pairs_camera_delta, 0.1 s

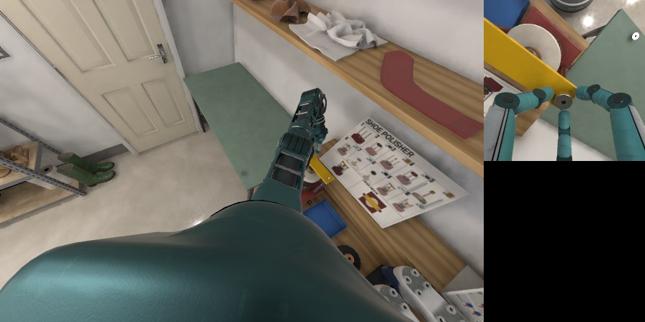R 300 -62 766, 0 52 86, -60 -69 41, 36, tips 0 -26 152, 23 13 152, -23 13 152. Camera 929, 0 -51 -86

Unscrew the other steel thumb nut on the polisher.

position x=+0 y=+3 z=+5 rotation rx=+0.0 ry=+1.0 rz=+1.7 grip=+1 thumb thumb_x=+0 thumb_y=+1 thumb_z=+0 index index_x=+0 index_y=+0 index_z=+0 middle middle_x=+0 middle_y=+0 middle_z=+0
